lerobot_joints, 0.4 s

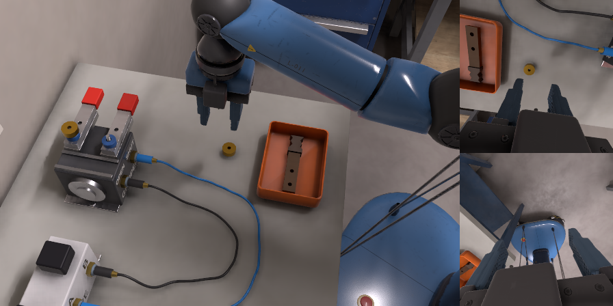R joints -19 22 92 0 -114 19, 528 -64 196, 0 0 -100, 0 -100 0, 94. L joints 14 7 96 0 -104 102, 470 310 110, 0 0 -100, 90 43 0, 40. Torso joints 845. Base. Camera 173 690 721, 33 -45 -83, -79 -61 2
{"right_j1.pos": -18.8, "right_j2.pos": 21.5, "right_j3.pos": 92.2, "right_j4.pos": 0.0, "right_j5.pos": -113.7, "right_j6.pos": 18.8, "right_grip.pos": 100, "left_j1.pos": 13.7, "left_j2.pos": 7.4, "left_j3.pos": 96.3, "left_j4.pos": 0.1, "left_j5.pos": -103.5, "left_j6.pos": 102.0, "left_grip.pos": 43, "t1.pos": 845.0, "forward.pos": 0.0, "left.pos": 0.0, "turn_left.pos": 0.0}

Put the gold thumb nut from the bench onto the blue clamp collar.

{"right_j1.pos": -18.7, "right_j2.pos": 21.5, "right_j3.pos": 92.2, "right_j4.pos": 0.0, "right_j5.pos": -113.7, "right_j6.pos": 18.7, "right_grip.pos": 100, "left_j1.pos": 12.2, "left_j2.pos": 5.0, "left_j3.pos": 90.1, "left_j4.pos": 0.3, "left_j5.pos": -95.1, "left_j6.pos": 103.6, "left_grip.pos": 43, "t1.pos": 845.1, "forward.pos": -0.1, "left.pos": 0.0, "turn_left.pos": 0.0}
